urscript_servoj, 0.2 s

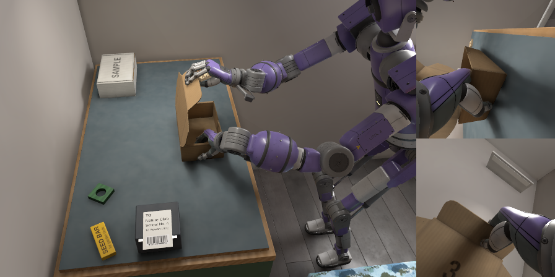R joints 76 14 -48 91 -42 -49 71, 715 -26 1107, 92 2 -39, 39 1 92, 0, tips 14 40 124, 21 54 125, 4 54 126, -13 55 122. L joints 80 19 -30 61 70 -65 -95, 697 105 901, 61 -5 -79, 8 100 -1, 3, tips 16 -35 123, 20 -53 125, 5 -53 125, -12 -52 122. Torso joints 417. Base. Camera 772 963 1796, -9 -72 -69, -99 12 0
servoj([1.3247, 0.2423, -0.8307, 1.5869, -0.7318, -0.8496, 1.2331]) # right
rq_move(255) # right
set_thumb([0.014, 0.040, 0.124]) # right
set_index([0.021, 0.054, 0.125]) # right
set_middle([0.004, 0.054, 0.126]) # right
set_ring([-0.013, 0.055, 0.122]) # right
servoj([1.3940, 0.3294, -0.5272, 1.0702, 1.2146, -1.1334, -1.6666]) # left
rq_move(248) # left
set_thumb([0.016, -0.035, 0.123]) # left
set_index([0.020, -0.053, 0.125]) # left
set_middle([0.005, -0.053, 0.125]) # left
set_ring([-0.012, -0.052, 0.122]) # left
set_torso([0.417])
set_base([0.000, 0.000, 0.0000])

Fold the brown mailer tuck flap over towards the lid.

servoj([1.2897, 0.2283, -0.8299, 1.5413, -0.8722, -0.8029, 1.3391]) # right
set_thumb([0.015, 0.044, 0.123]) # right
set_index([0.020, 0.048, 0.123]) # right
set_middle([0.004, 0.050, 0.123]) # right
set_ring([-0.012, 0.052, 0.121]) # right
servoj([1.3904, 0.3255, -0.5295, 1.0539, 1.2132, -1.1251, -1.6835]) # left
rq_move(255) # left
set_thumb([0.014, -0.072, 0.103]) # left
set_index([0.019, -0.028, 0.111]) # left
set_middle([0.005, -0.042, 0.119]) # left
set_ring([-0.012, -0.047, 0.120]) # left
set_base([0.000, 0.000, 0.0003])
